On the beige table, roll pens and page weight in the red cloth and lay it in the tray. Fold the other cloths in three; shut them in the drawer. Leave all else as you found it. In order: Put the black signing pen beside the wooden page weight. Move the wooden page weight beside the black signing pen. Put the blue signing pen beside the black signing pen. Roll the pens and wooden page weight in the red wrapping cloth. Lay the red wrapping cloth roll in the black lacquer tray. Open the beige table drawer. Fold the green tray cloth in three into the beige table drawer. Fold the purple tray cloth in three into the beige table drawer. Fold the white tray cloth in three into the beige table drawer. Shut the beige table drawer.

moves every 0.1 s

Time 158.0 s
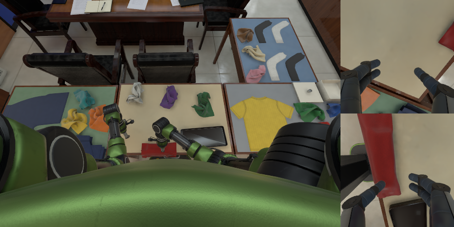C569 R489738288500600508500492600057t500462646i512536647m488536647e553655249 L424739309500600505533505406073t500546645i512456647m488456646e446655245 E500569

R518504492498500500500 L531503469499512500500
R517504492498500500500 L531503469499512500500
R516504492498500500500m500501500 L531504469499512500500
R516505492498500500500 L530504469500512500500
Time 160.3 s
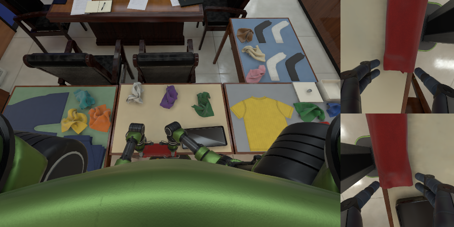C569 R504749282500600500500500600075t500453645i512546647m488546647e558655245 L453749282500600500500500400073t500546645i512455646m488455646e441652225 E500569

R502514501 L502514500
R501510500 L501510500
R501507499 L500507500
R501506499 L500506499
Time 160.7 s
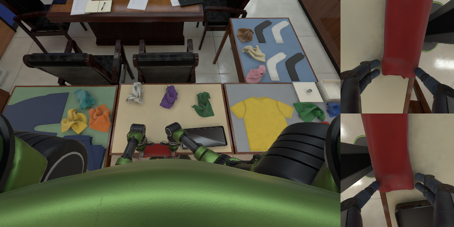C569 R505753282500600500500500600075t500453645i512546647m488546647e557655246 L453753282500600500500500400073t500546645i512455646m488456646e442652227 E500569

hold
hold
hold
Rt500502500i500497500m500497500 Lt500499500i500501500m500501500
Rt500505500 Lt500495500i500504500m500504500
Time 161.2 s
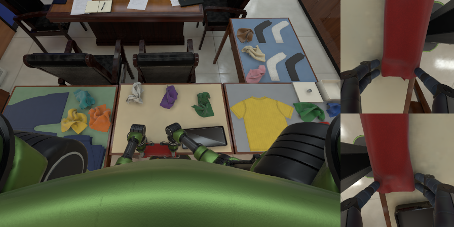C569 R505754282500600500500500600073t500454645i512545647m488545647e556655246 L453754282500600500500500400073t500545645i512456646m488456646e442652227 E500569

Rt500502500 Lt500498500i500502500m500502500
Rt500506500i500496500m500496500 L501500500t500494500i500505500m500505500
Rt500502500 Lt500497500i500503500m500503500
Rt500506500i500496500m500496500 Lt500494500i500505500m500505500
